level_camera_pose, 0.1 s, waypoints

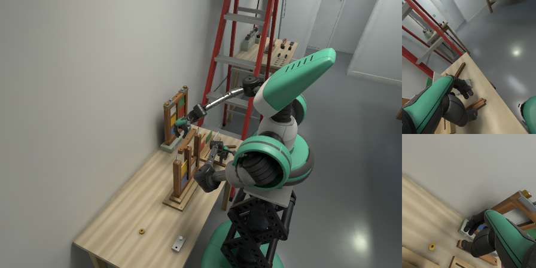R -66 945 1168, 0 100 0, -91 0 42, 17, tips 15 30 125, 23 63 126, 6 62 126, -10 40 66, -21 39 60. L 193 1113 1151, 0 100 0, -44 0 -90, 30, tips 15 -24 124, 23 -70 125, 6 -69 125, -10 -40 66, -21 -39 60. Base. Camera 1158, 3 62 78, 100 -5 0
R483736542500600500409500542017t500500500i500500500m500500500r500500500l500500500 L548778538500600500456500410030t500500500i500500500m500500500r500500500l500500500 B500500500

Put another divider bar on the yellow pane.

R483736542500600500409500542016t499499500m500499499 L548783538500600500456500410030r500500499
